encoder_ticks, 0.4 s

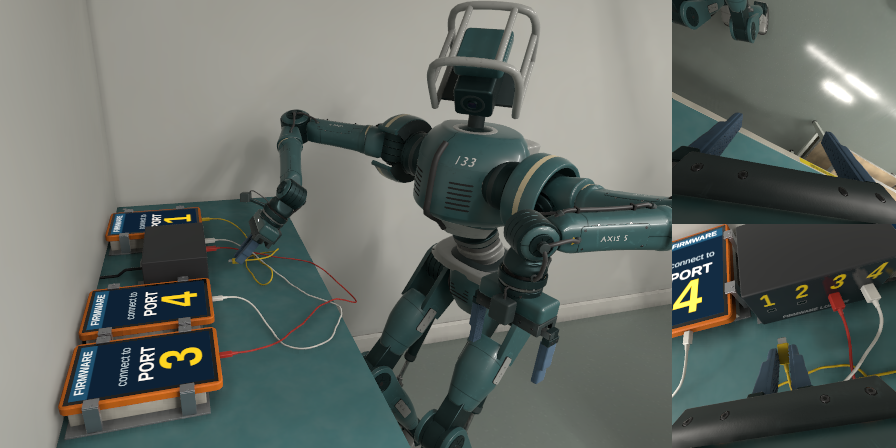R joints 99 60 -117 120 -138 69 95, 500 -296 61, 60 -21 -77, -34 -94 -1, 15. L joints -18 105 22 116 104 -87 31, 362 391 162, 0 0 -100, 0 100 0, 110. Torso joints 332. Base. Camera 974 749 666, -54 -73 -41, -81 58 4
3169,2731,714,3419,473,2832,3133,15,1840,3239,2298,3367,3230,1062,2398,110,332,0,0,2048

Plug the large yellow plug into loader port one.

3149,2705,717,3348,474,2778,3104,0,1837,3237,2296,3369,3226,1065,2398,110,335,0,0,2048
